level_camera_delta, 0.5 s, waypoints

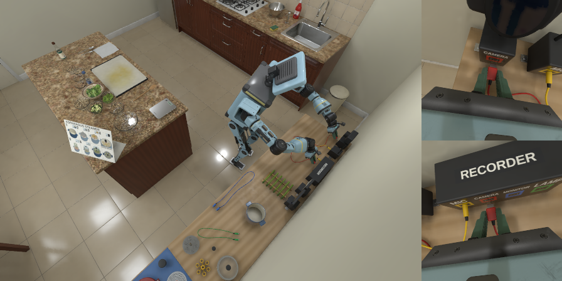R 835 1589 755, 40 81 -42, -72 0 -69, 20. L 1096 1593 1000, 44 77 -46, -73 0 -69, 20. Base. Camera 1643, -2 85 52, 100 2 0

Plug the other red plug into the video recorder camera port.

R500500500500500500480 L510499490500500500480 B500500500
